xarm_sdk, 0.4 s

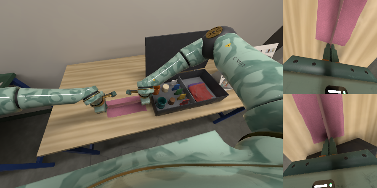R 443 -105 58, 25 -1 -97, 97 -2 25, 2. L 448 138 64, 24 -1 -97, -97 2 -24, 2. Base. Head -14 55. Camera 123 -17 603, 56 -14 -82, -24 -97 0
right.set_servo_cartesian([443.2, -105.3, 57.9, 165.6, 0.1, 88.8])
right.set_gripper_position(14)
left.set_servo_cartesian([447.6, 138.2, 63.5, -166.0, -0.1, -91.2])
left.set_gripper_position(14)
base.move(0.0, 0.0, 0.0)
head.move(-13.9, 55.0)

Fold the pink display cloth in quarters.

right.set_servo_cartesian([425.4, -104.9, 37.1, 164.5, 0.3, 88.7])
right.set_gripper_position(0)
left.set_servo_cartesian([431.6, 138.2, 40.9, -164.7, 0.1, -91.3])
left.set_gripper_position(2)
base.move(0.2, 0.0, 0.0)
